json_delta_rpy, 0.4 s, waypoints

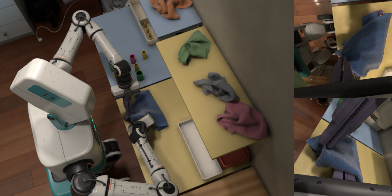R 383 110 28, 32 69 -65, 88 3 47, 2. L 306 108 97, -14 -37 -92, 98 7 -17, 4. Base. Camera 267 -600 1515, 9 46 -88, 93 -35 -9

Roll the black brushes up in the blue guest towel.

{"right": {"position": {"x": 0.3, "y": 0.1, "z": -0.3}, "grip": 0.05}, "left": {"position": {"x": -2.7, "y": 0.2, "z": -8.8}, "rotation": {"roll": -0.8, "pitch": 0.3, "yaw": 0.2}, "grip": 0.04}, "base": {"forward": 0.2, "left": 0.0, "turn_left": 0.0}}
